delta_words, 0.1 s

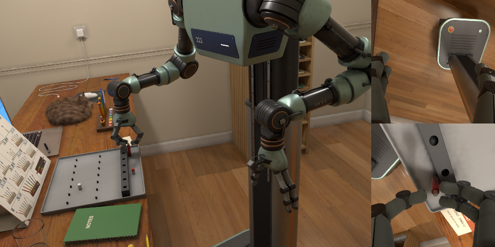R -287 621 1255, 1 100 0, -99 1 16, 16, tips 0 -17 130, 12 16 131, -12 15 131. L 187 588 814, 0 100 0, -50 0 87, 126, tips 0 75 145, 12 -74 147, -12 -74 147. Base. Camera 1429, -4 40 92, 100 9 0

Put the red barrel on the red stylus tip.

R down 19 tipaway 0t500500500i500499500m500500500 L right 0 B500500500
